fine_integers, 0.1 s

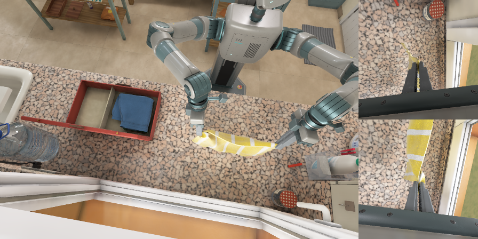R 721 -205 1212, 30 17 -94, 95 1 31, 5. L 720 128 1212, 31 -14 -94, 95 0 31, 6. Base. Camera 940 -261 1987, -31 -5 -95, -17 98 1
72104,-20529,121156,20845,21548,5186,488,72011,12763,121163,20087,19706,1743,617,0,0,0

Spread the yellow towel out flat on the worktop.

73317,-20625,117709,20821,21530,5218,286,73134,12910,117664,20102,19702,1750,743,2,10,4
